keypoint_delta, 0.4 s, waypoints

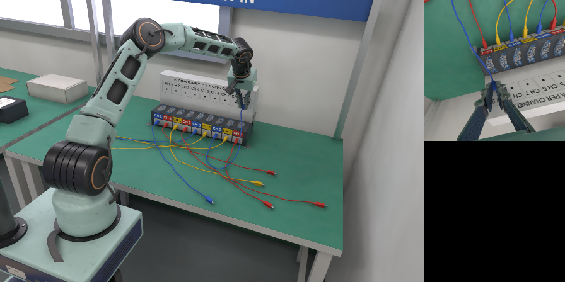R 158 503 1174, 17 87 47, -94 0 35, 11. Base. Camera 674, 3 50 86, 100 -6 0

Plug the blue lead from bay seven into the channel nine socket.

R508500520489499504509499497 B500500500
